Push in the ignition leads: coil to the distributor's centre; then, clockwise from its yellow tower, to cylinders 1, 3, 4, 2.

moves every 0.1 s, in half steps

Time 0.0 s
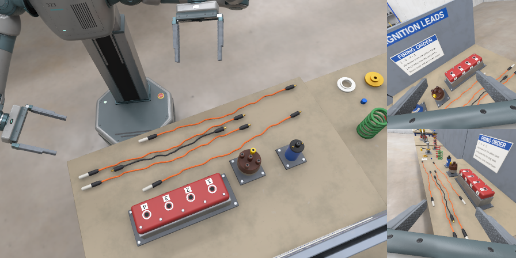C564 R361742366585553493491502400128e262761420 L490693403497555416402514513128e530716505

R499498502 L497498503
R499494502 L497494503
R499484502e502484499 L497482503e500482500
R497468503e502468499 L499466502e500466500
R497450503e502452499 L499448502e500450500
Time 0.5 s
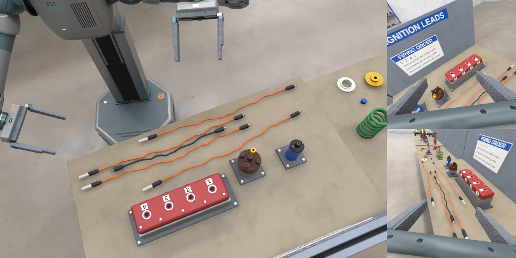C564 R361740366585553493491503400128e262759420 L490690403497555416402514513128e530714505

R497436503e501442496 L497436503e502436499
R497430503e502438493 L497430503e504430499
R498436501e501440496 L497434503e502434499
R498440501e501442498 L497438503e502438499
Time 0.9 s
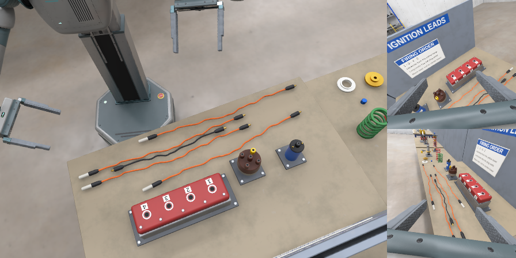C564 R361729366585553493491503400128e262749419 L490680403497555416402514513128e530704505

R498444501e502444499 L497442503e500442500
R497442503e502444499 L499442502e500444500
R497442503e502444499 L499442502e500442500
R497442503e502444499 L497442503e500442500
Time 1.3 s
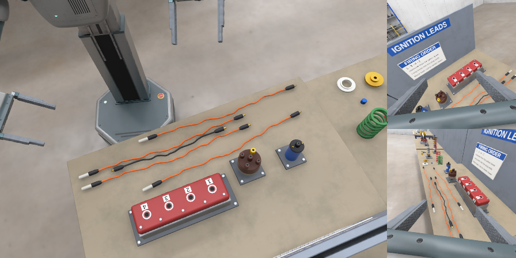C564 R361720366585553493491503400128e262740419 L490671403497555416402514513128e530694505

R499444502e500446500 L497444503e500444500
R499454502e501452504 L497454503e498454501
R499470502e502466506 L497470503e498470501
hold
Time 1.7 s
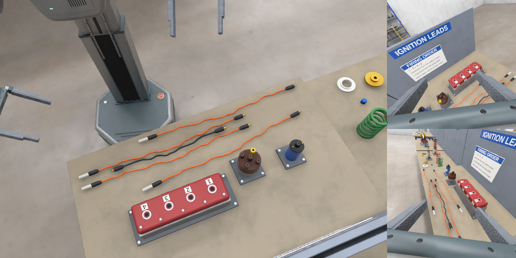C564 R361713366585553493491503400128e262732419 L490663403497555416402514513128e530687505

hold
hold
hold
hold
B501506503
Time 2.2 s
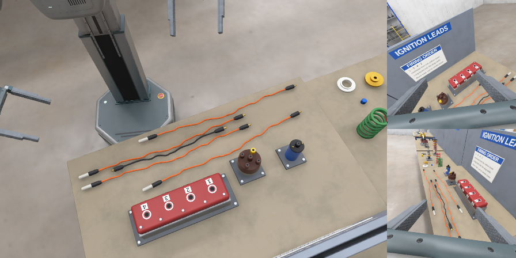C564 R361712366585553493491503400128e262731420 L490663403497555417402514513128e530686505

B504515507
B507525511
B509534515
B510543518
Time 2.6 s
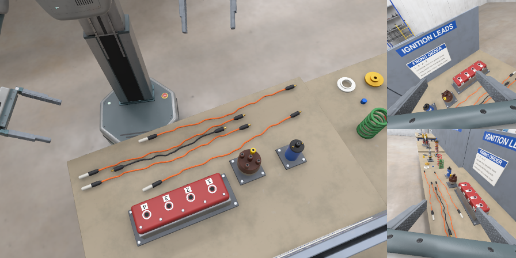C564 R371712364585552495493503400128e275731415 L499662405499555416402515510128e540686509

B511550522
L504498505 B513555524
B514559526
B514561527
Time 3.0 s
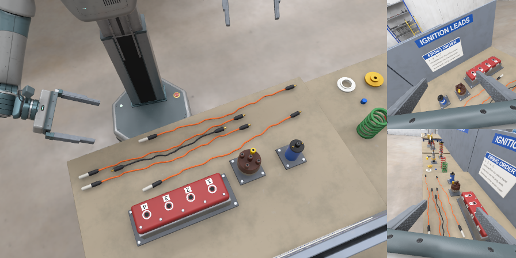C564 R411712362585553502501503400128e307731405 L535662413506555417401514502128e565686518

B514562528
B514562528
B514560527
B513556525
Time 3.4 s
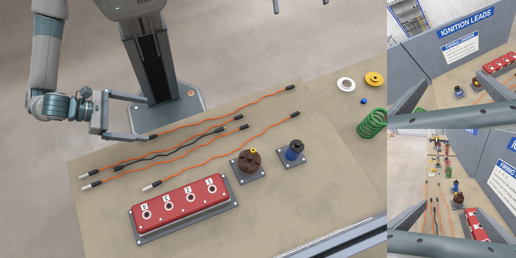C564 R452712363584553510510503400128e344731397 L572663424513555417401514494128e591686531

B512551523
B510545520
B509537517
B507528513
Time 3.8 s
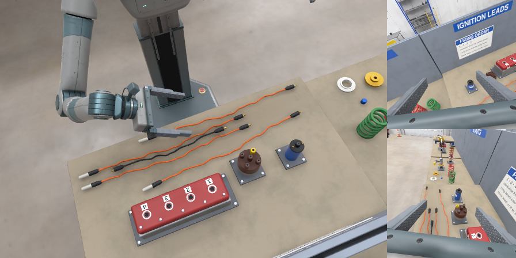C564 R482712366583553515516503401128e372731393 L598663435518555418402514488128e610686543

B505518509
B502509504
hold
hold
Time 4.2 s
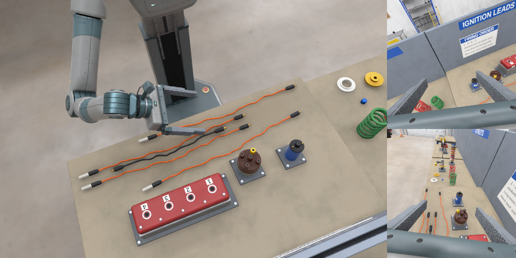C564 R489712367583553516518503402128e379731393 L604663437519555419402514486128e615685546

hold
hold
hold
hold
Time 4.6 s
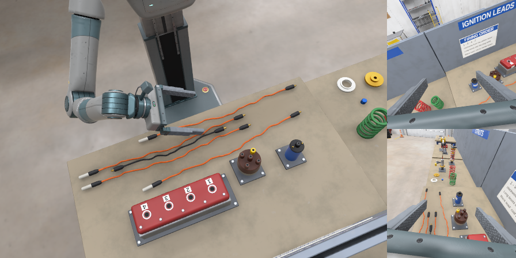C564 R489712367583553516517503402128e379731392 L604663437519555419402514486128e615686546

hold
hold
R488504501499500502460 L498508499501500504460
R484510500499500504460 L502526493504500507460
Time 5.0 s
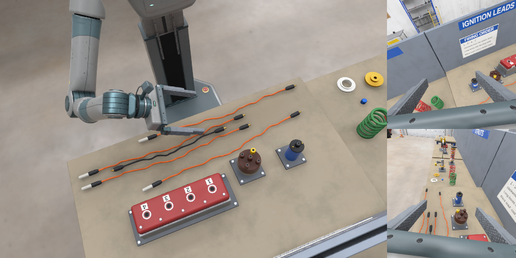C564 R489712367583553516517503402128e379731393 L604663437519555419402514486126e615686546

R479518499498500509460 L510558485508500514460
R475522499497498511460 L512586476512502522460
R464532497494498516460 L507618465518504528460
R451540497493498521481 L498636455521506532500
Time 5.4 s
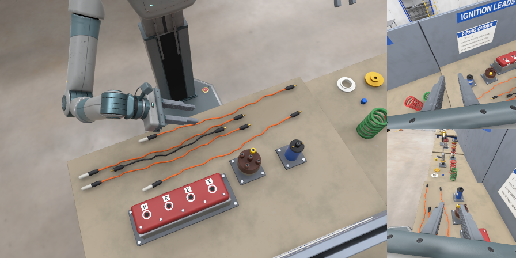C564 R485716366580558516518502402040e376730392 L606676433512562422401503488031e614691546

R441550495492498525500 L484646448523508531500e500500500
R436556494493498529500 L471646448523510531500e506480500
R434558495493496529500 L459638449520512528500e512458497
R434558495493496529500 L451626451519514526500e520430488
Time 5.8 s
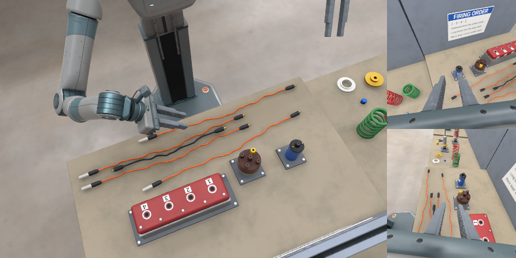C564 R476725365570570514519501402031e370727392 L603700424495572431401487493031e614689546

R443548497492498525500 L452604459516512521500e522410484
R456538497495498520500 L461574471512508513500e520412482
R466526499495498514500 L468552482508506508500e515438479
R473520499497498511500 L474538486506506507500e509488473
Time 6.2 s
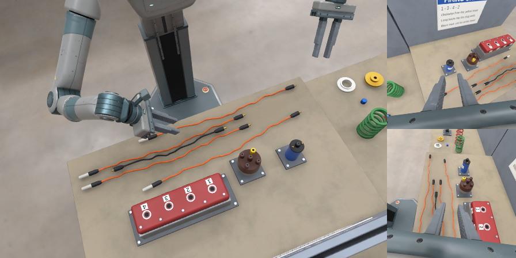C564 R468732364561579512520500402031e366725393 L596715418484577438403478497031e617677543

R475520500497500511500 L476536488506506507500e505530464
R477518500497500511500 L474536486506506507500
R477520498497500511500 L471538485508508506500
R464532497496498516500 L451556474511512509500
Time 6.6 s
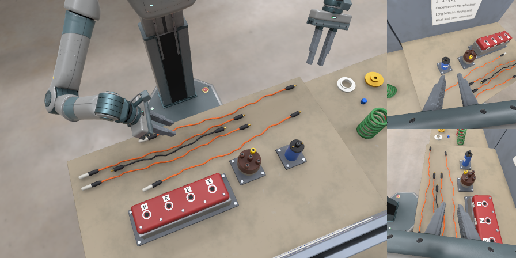C564 R464735364555583511521499402031e364724393 L592722415479578441403474500031e618683538

R447548496494498522500 L427580462516516512500
R432560494491496529500 L404598453518522514500e479622385
R426566493492496531500 L389604449520526513500e473612377
R424568494490496534500e468476503 L379602452522528511500
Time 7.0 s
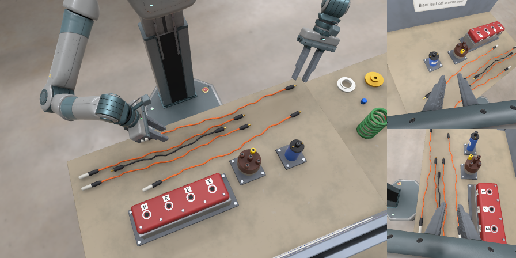C564 R455744363543590508523498403031e360722394 L579737408467581452406466507031e615702522

R424566496490498534500e463470500 L374600457521530509500
R424566496490498534500e469472500 L370594463522530506500
R424566494490496534500 L365590468522532504500
R424568494490496534500 L362586473521534502500
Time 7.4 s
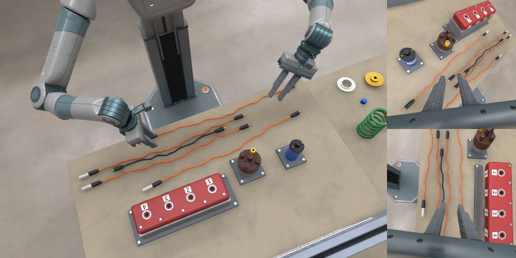C564 R443756362524597504524498403031e354718394 L558753401456585470410460519031e607717502

R426568493490496534500e484490502 L359584478521536501500
R426568495490498534500e481478497 L357582485520538497500
R426566493490498534500 L355580492519542493500
R426566495490496534500 L354580498520544488500
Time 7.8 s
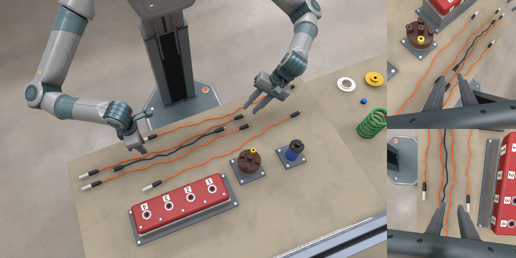C564 R431768360505600499527498404031e350716395 L535767398453587490416458533031e596727482

R424566496490496534500 L355580506521548486500
R426566495490496534500 L359582515521552480500
R426568495490498534500 L365584522519556472500
R426568495490498534500 L381584528519560464500
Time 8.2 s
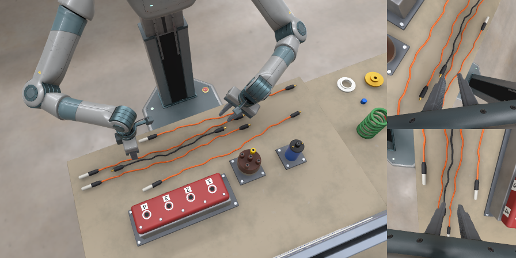C564 R418779359486599494529498404031e349716396 L511782399463592514424461552031e579732462

R429568497490496534500 L401582531517564456500e384490376
R431564496490496534500e506506500 L433576529514564451500e398458374
R434562495490496532500e509500494 L465570522510562445500e408432374
R439556496491498529500e509500494 L503558510505560441500e410422381
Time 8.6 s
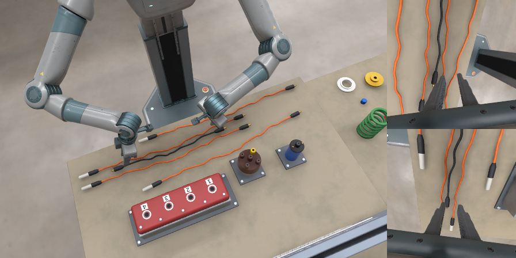C564 R408789358470595489531499405031e350718397 L497794403491595530436472571031e561728441

R443552497491498527500e511502493 L532546495502556437500e407418393
R452542499494498522500e512496491 L553528481498550438500e410418404
R462534498495498518500e512496491 L562512471496544441500e417426423
R471524500495498514500 L558500468496534454500e433444446
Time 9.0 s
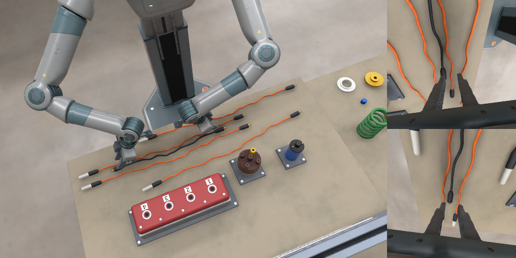C564 R398799357455588484532500405031e351717396 L503802401538589526457492590031e547715425

R480518501497498511500 L547494473495522466500e451462464
R486512502 L529492484497512480500e472476481
L515494494
L506496498
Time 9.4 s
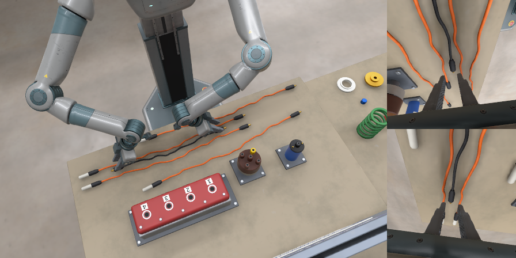C564 R395802357451586483533500406031e351718396 L509801398554582520466500594031e541710421

hold
hold
hold
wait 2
R503494503 L502498506
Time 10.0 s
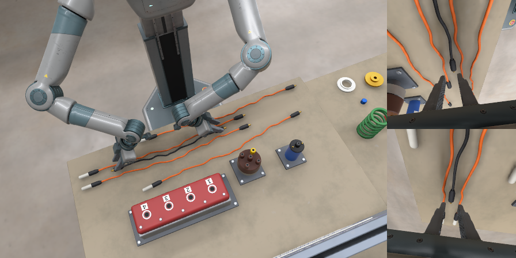C564 R395802357451586483533500406031e351718396 L509801397554582519466500594031e541710420

hold
hold
R501496504
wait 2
R499504502500500500492 L499504504498500501494
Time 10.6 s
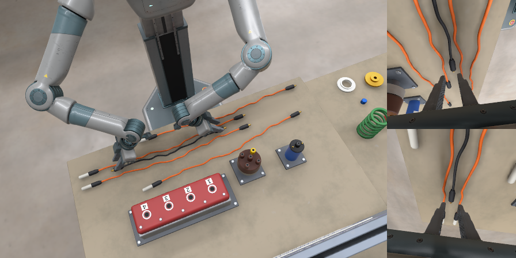C564 R395801357451586483533500406031e351718396 L509801398554582519466500594031e541710421

R497512503 L498512507
R494528502500498500500 L496524509499500502500
R492538502499498498500 L495534512
R492544502499498498500 L496538509
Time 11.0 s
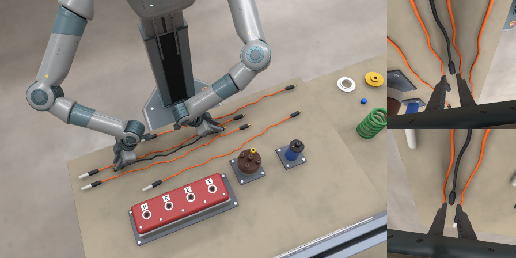C564 R394804357451586483533500406023e351719396 L508804398553582519466500594025e540712421

R494542502499498498500 L498540509
R497538503 L499536504
R499534502 L501532504
R501526502 L501524502
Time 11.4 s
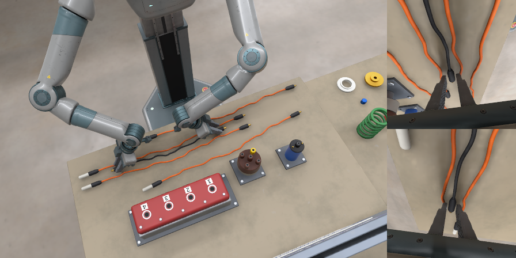C564 R393812357452586482534500406023e352721398 L508811399553582519466500594025e538715423

R502518501 L501518504
hold
hold
hold
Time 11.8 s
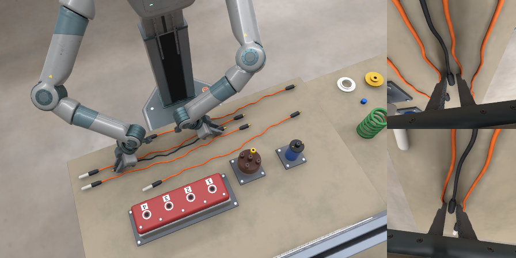C564 R393813357451585483534501406024e353722398 L508813400553583519466500594025e537716423

R502514501499500496476 L500500500500500500475
hold
hold
R501514502497500497500
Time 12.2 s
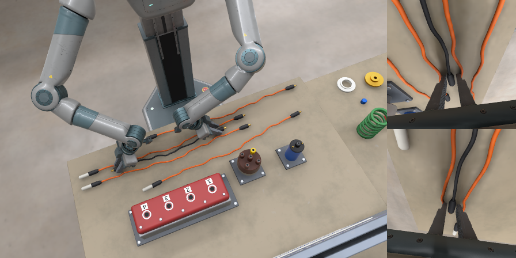C564 R393813357451586484534502406024e353722397 L508813400553583519466500594025e537717423

hold
hold
R504514499
hold
hold
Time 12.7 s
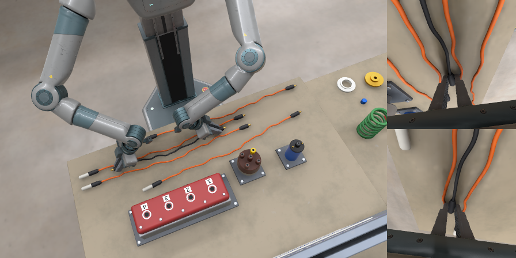C564 R393813357450585484534502406017e354722397 L508813400553583519466500594017e537717423

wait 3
L501500498
hold
hold
L501500498
hold
hold
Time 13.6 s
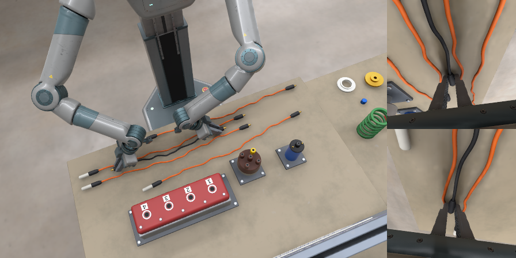C564 R393813357450585484534502406017e354722397 L508813399553583519466500594017e537717423

hold
R502506499
R502498501
R503498497
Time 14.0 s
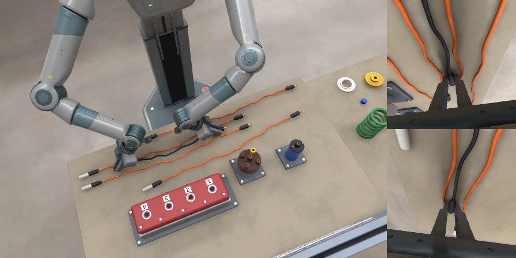C564 R393813357451586483534501406017e353722397 L508813399553582519466500594017e537717423

R505498495497500497510
R506498492498502499506
R505500496
R507504502499502498500
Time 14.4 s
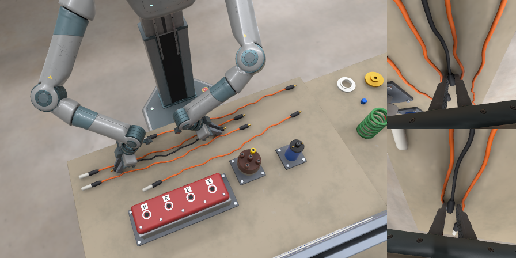C564 R393813356451586483534501406024e353722397 L508813399553582519466500594017e537716423

R507508504
hold
R507508504499500498477
hold
